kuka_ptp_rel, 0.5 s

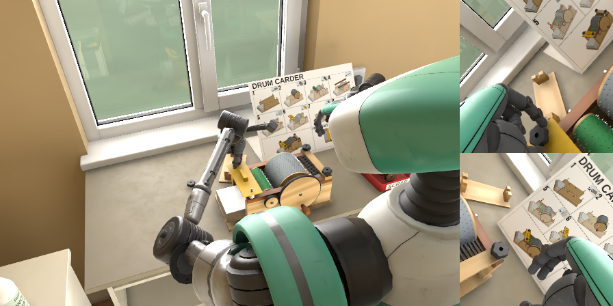R joints 74 53 -68 87 75 -59 6, 596 -236 1013, -1 0 -100, 90 44 -1, 36, tips 15 22 125, 24 72 125, 6 73 125, -10 40 66, -21 39 60. L joints 56 20 -45 85 33 -79 26, 604 72 991, -1 2 -100, -97 25 1, 9, tips 6 -29 125, 24 -62 126, 7 -44 70, -10 -41 63, -21 -41 56. Torso joints 320. Base. Camera -215 331 1655, 77 -22 -59, -31 -95 -5

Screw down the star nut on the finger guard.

R: GRIP(36.0)
L: GRIP(6.9)
L: SET_thumb({thumb_x -9.6, thumb_y 11.5, thumb_z 1.5})
L: SET_index({index_x 9.3, index_y -10.5, index_z 2.6})
